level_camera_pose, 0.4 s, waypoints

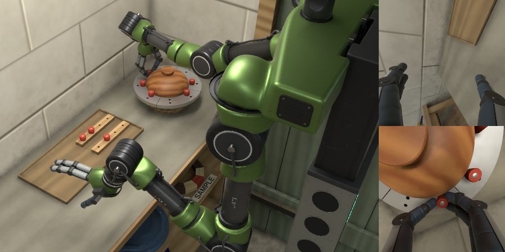R -109 1082 1573, 0 100 0, -82 0 -58, 14, tips 0 -17 145, 12 13 146, -12 14 146. L -278 1000 889, -84 46 28, 44 89 -15, 126, tips 0 75 145, 12 -74 147, -12 -74 147. Base. Camera 1180, 3 65 76, 100 -4 0
R473770643500600500418500442014t500500500i500500500m500500500 L431750472416546528544589485126t500500500i500500500m500500500 B500500500

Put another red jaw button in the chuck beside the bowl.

R473771643500600500419500442017t500498500i500503500m500503500 L430750472416546529544589485126
